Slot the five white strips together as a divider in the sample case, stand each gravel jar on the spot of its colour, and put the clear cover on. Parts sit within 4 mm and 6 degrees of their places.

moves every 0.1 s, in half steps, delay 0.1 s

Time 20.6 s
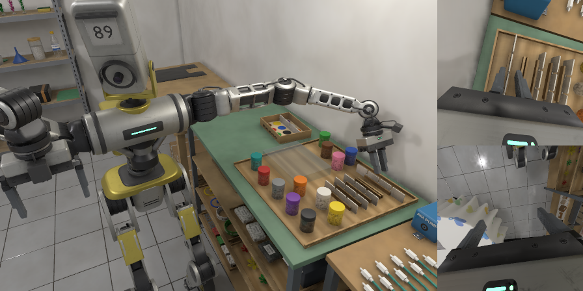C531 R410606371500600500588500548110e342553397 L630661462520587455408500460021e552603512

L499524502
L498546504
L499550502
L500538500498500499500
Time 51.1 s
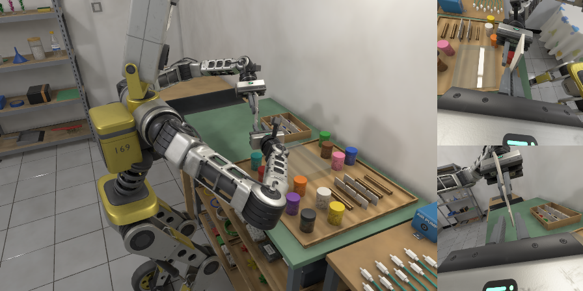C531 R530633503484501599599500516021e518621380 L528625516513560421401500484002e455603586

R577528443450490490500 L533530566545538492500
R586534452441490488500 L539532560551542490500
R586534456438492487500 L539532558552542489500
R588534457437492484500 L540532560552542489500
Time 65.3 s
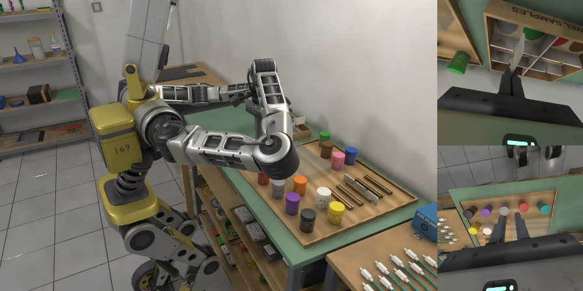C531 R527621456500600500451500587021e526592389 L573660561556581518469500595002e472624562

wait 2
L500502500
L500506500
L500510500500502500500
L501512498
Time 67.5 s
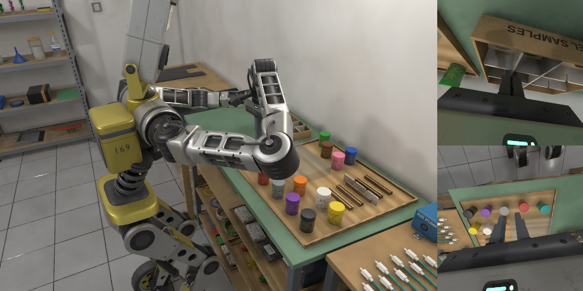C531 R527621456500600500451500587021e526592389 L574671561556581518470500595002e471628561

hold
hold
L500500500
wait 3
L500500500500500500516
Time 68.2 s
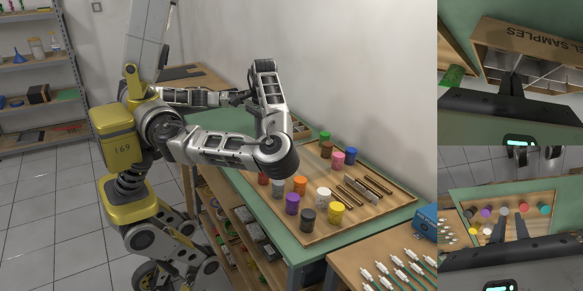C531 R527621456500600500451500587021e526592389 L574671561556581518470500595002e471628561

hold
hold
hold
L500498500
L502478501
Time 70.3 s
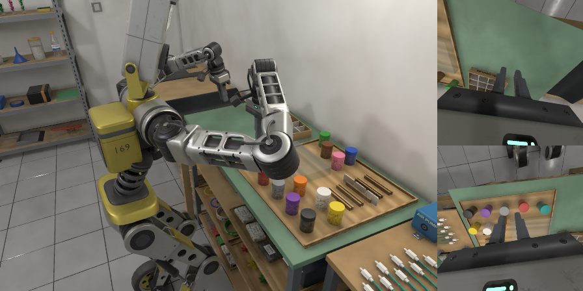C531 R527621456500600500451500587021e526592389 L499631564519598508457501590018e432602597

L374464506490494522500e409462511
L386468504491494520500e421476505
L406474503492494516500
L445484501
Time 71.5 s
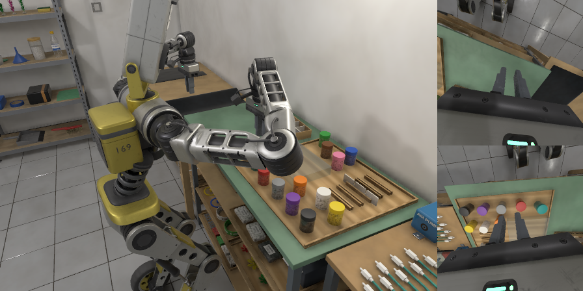C531 R527621461500600500447500585021e529592392 L461621567499600500447500585018e404593599

R499500502 L497500501 B500500560
B500500558
L500500500 B500500549
B500500533
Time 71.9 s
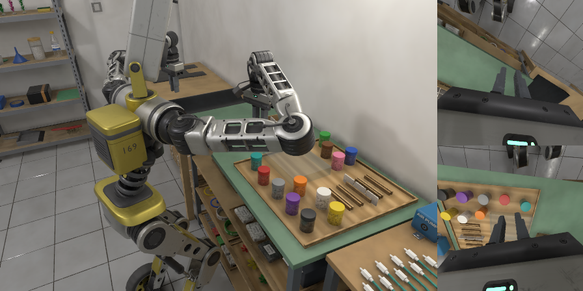C531 R527621479500600499433500574021e541592411 L443621571500600500433500574018e382593593

B500500515
R502500496 L503500499
hold
hold
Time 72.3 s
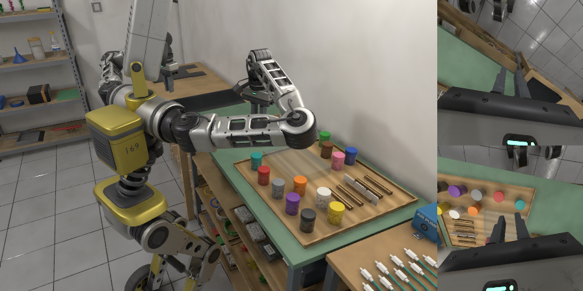C531 R527621483500600499429500571021e545592419 L439621572500600500430500571018e375593590

hold
R528512493501520498500
R557526487502540496500
R576536482502552496500
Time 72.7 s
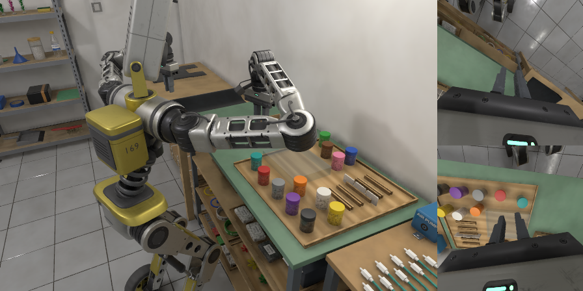C531 R531623482501600500437501578021e544593417 L439621572500600500430500571018e375593591

R584540481501558494500
R586540480501562494500
R586540480503562495500
R586540480502562492500
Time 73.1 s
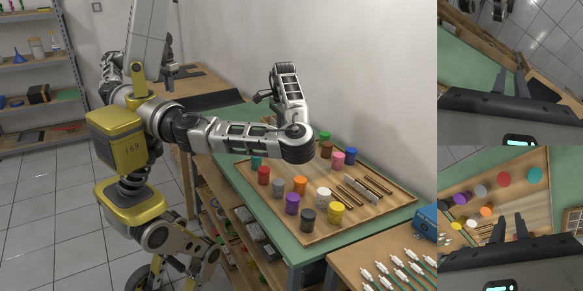C531 R549631478504600500477501597021e542597410 L439621572500600500430500571018e375593591

R587538478502560492500
R586536480501560494500
R587534478498562495500
R586532480498562495500
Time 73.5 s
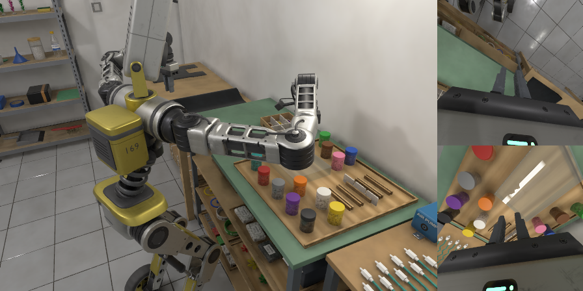C531 R566639474507600498517501599021e541600408 L439621572500600500430500571018e375593591

R586532480496560494500e510500522
R586530480497560492500e512498527
R584528479497560492500e514502533
R584526479496560494500e516504542
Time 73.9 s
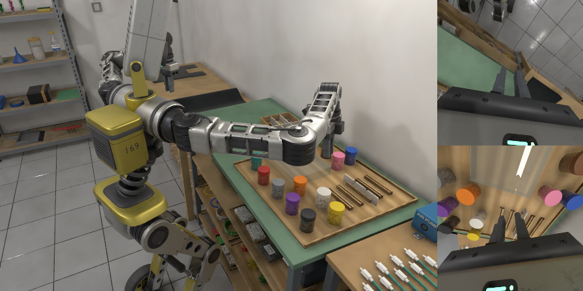C531 R587647469509599491565501576021e543601413 L439621572500600500430500571018e375593591

R582530480496560494500e518500552
R568542485498550495500e517508550
R553550489500536496500
R528546496499520497500
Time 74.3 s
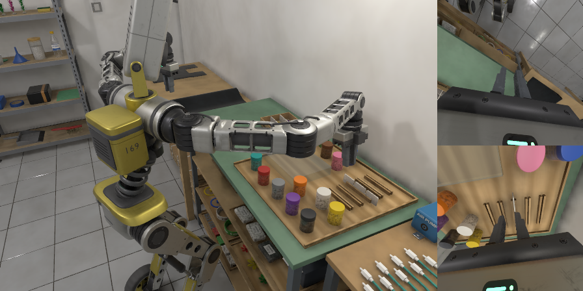C531 R604655465507599485590501544021e547602423 L439621572500600500430500571018e375593591

R508534502
R501518503
hold
R499500502
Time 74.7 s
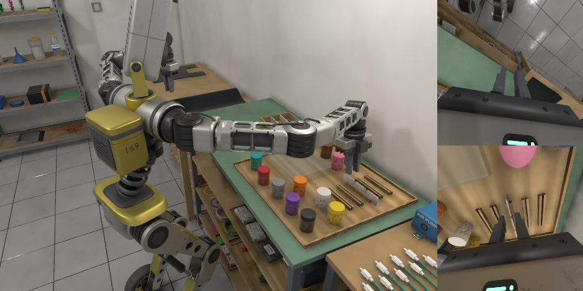C531 R606661464507598484592500539021e547605426 L439621572500600500430500571018e375593591

hold
hold
R496522505
R494542508
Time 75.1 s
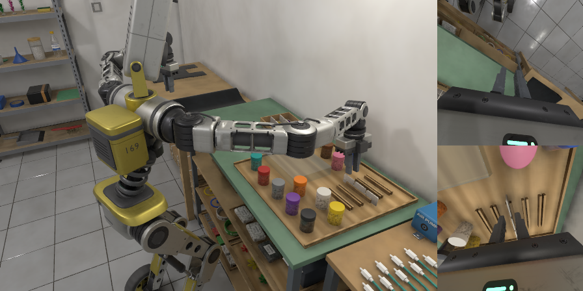C531 R606661465507598484592500539021e547605426 L439621572500600500430500571018e375593591

R497546507
R499538502
R500522500
hold
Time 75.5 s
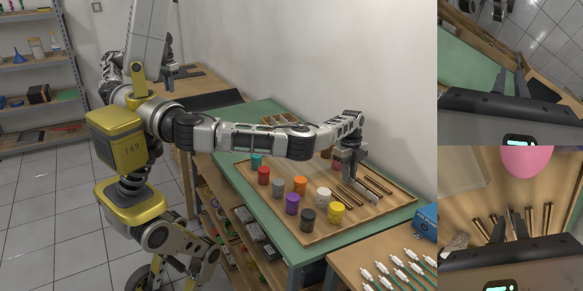C531 R605671466507598484592500539021e547608427 L439621572500600500430500571018e375593591

hold
R500498500500500500479
hold
hold
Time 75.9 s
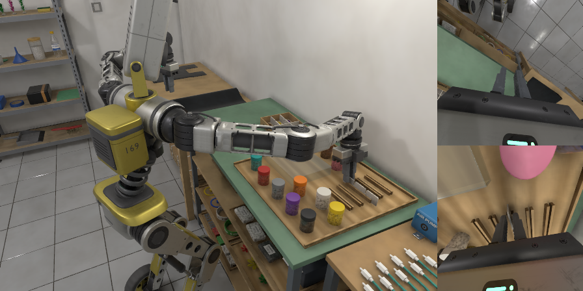C531 R605671466507598484592500539002e547608427 L439621572500600500430500571018e375593591

hold
hold
hold
R500468500 L513504486487486505516
R499432502 L528508473473472512500
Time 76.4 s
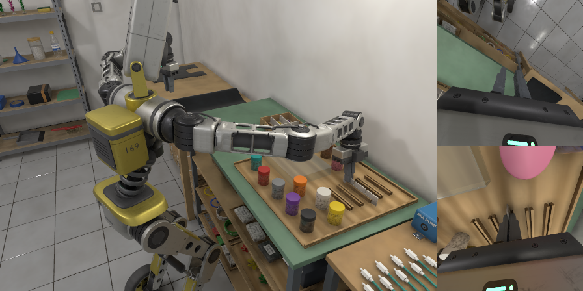C531 R605670466507598484592500540002e547608427 L439621572499600499429500570018e375593591

R490402507504498502500 L538512465464464516500
R475392515510496507500 L542512462459460516500
R441410537525494514500 L543510458459458516500
R407438558536492521500 L545510459459458518500
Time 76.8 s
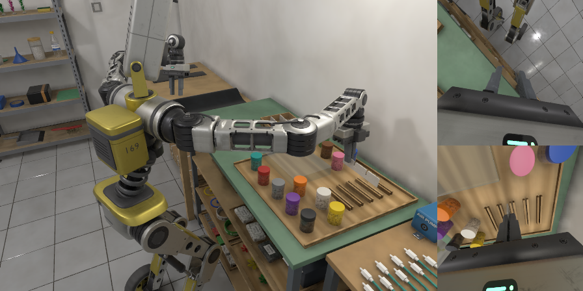C531 R601649468504599490591500541002e547602425 L448624564492595470412507546034e384594593

R389454568544490525500 L547508460457458517500
R383460572546488525500 L549508461458458514500
R382462573547488526500 L552506460458458509500e508518502
R382462575548488529500e484504464 L553504461455458506500
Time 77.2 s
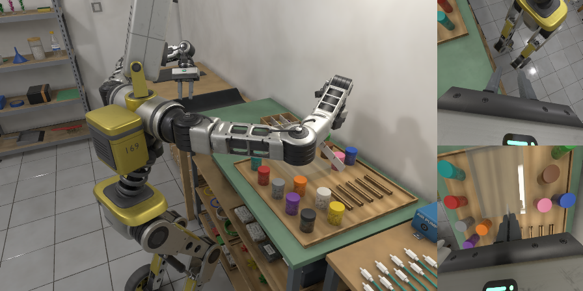C531 R577639483487597522587501549002e544601415 L459626555496579439401506514034e390599594

R381460573547488531500e485502466 L554500463454458499500
R381458573546488530500e488504474 L556498464455458492500
R381456573545488532500 L557496467458458487500
R381454571544488534500 L557494467458458485500
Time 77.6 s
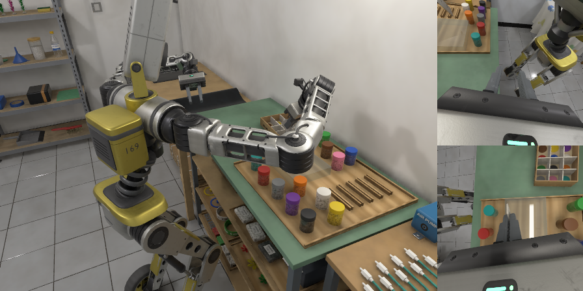C531 R551630498465579550582501557002e541602408 L471626547520554418402506480034e389605594

R380454568543488535500 L556492469457458483500
R381454566543490535500 L555492471458458481500
R383454567543490535500 L556494475458458481500
R386452566541488534500 L556494473460458482500
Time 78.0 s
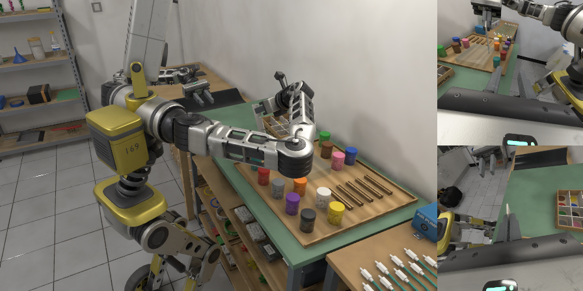C531 R526620512443549566576501565002e541605407 L483624540552523417415506448034e384614593

R398458559537490530500e513518528 L559494463469466486500
R419466546530492525500 L558494456478478490500
R455480526518496517500 L544498461489488495500
R484494510 L528500473
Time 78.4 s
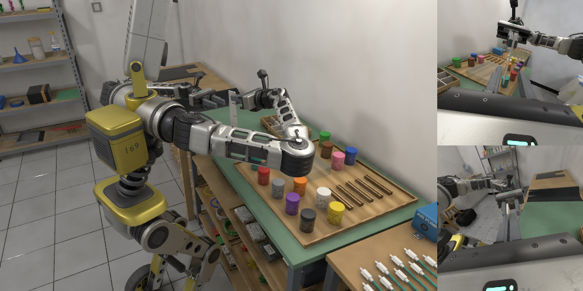C531 R507612523432522570571500570002e543609413 L495623534569502428427500431034e387624591

L511498485501500498500
hold
L500500500
hold
hold
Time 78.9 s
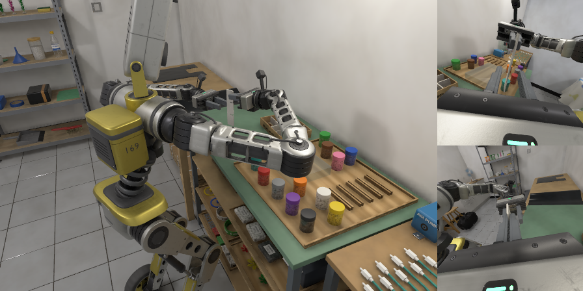C531 R505611524431517570571500570002e543610414 L499623530570500429429500430034e391625591

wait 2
L512500488
L522500475
L526502472
L523502478
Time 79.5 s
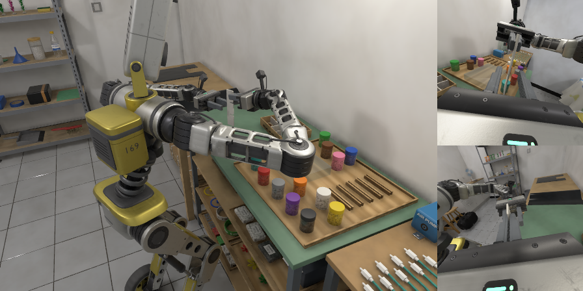C531 R505611524431517570571500570002e543610414 L500623528570500429429500430034e394626591

L512500488
hold
hold
L500500500500500500466
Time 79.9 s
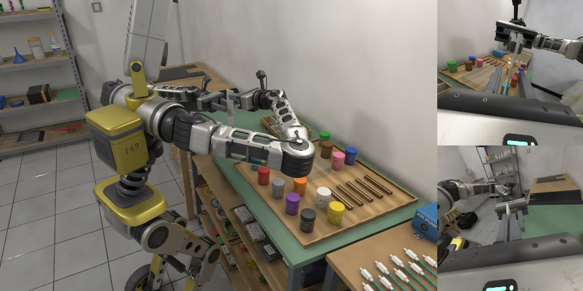C531 R505611524431517570571500570002e543610414 L504623524570500429429500430034e399626591

hold
hold
hold
hold
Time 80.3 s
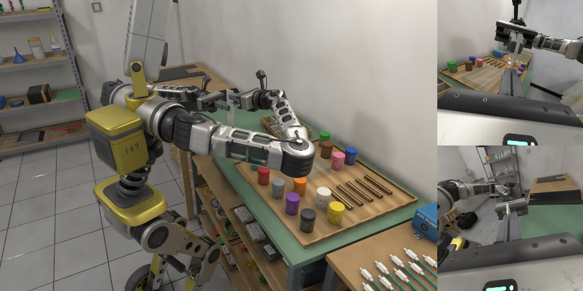C531 R505611524431517570571500570002e543610414 L504623524570500429429500430002e399626591

hold
R500500500500500500519
hold
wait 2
R509500491 L487500514
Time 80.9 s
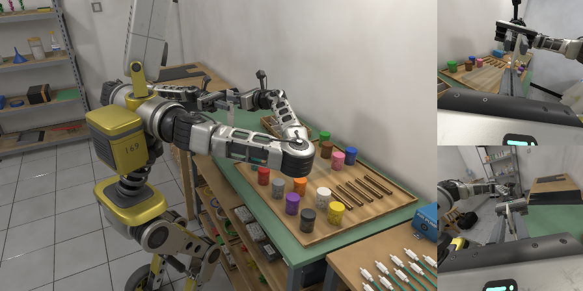C531 R505611524431517570571500570021e543610414 L504623524570500429429500430002e399626591

R525500474 L462500535e450490503
R536500464 L434498553507504503500e421470505
R539498459 L410496562516508509500
R530498468 L395498561522510515500
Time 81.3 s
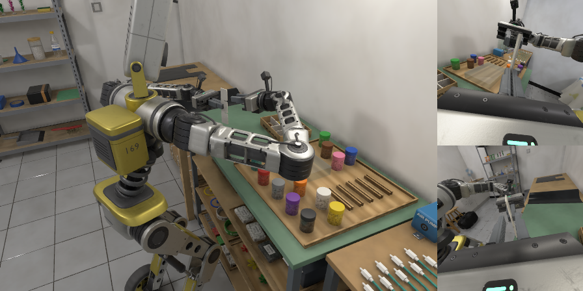C531 R510611519431517570571500570021e541609409 L496623531570502428428501430002e389623591

R514500484 L389498559526510516500
L386498560527512517500
L386496560527512519500
L386496560527512519500
